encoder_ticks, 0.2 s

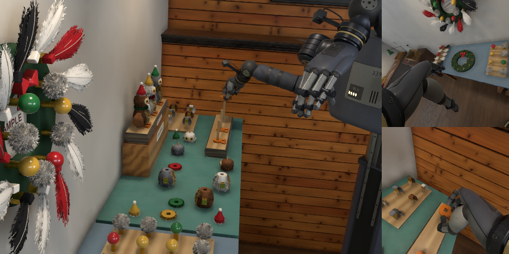R joints -50 19 81 98 26 -66 75, -31 -768 142, 30 -23 -93, -60 -80 1, 19, tips 17 23 107, 17 69 108, 6 44 66, -10 42 59, -22 41 54. L joints 103 37 -70 102 72 -98 60, 553 134 482, 0 0 -100, -100 0 0, 96, tips 15 12 123, 21 -106 124, 4 -106 125, -13 -107 122, -28 -104 102. Torso joints 786. Base. Camera 1332 673 775, -59 -72 -37, -79 62 5
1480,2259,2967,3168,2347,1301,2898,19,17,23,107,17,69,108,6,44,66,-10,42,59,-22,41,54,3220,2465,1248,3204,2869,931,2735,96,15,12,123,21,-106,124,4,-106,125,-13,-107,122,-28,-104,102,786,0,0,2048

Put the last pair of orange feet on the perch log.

1483,2258,2968,3144,2343,1321,2891,4,16,26,106,18,63,106,6,44,64,-10,43,57,-22,42,52,3220,2465,1247,3203,2869,931,2734,96,15,12,123,21,-106,124,4,-106,125,-13,-107,122,-28,-104,102,786,0,0,2048
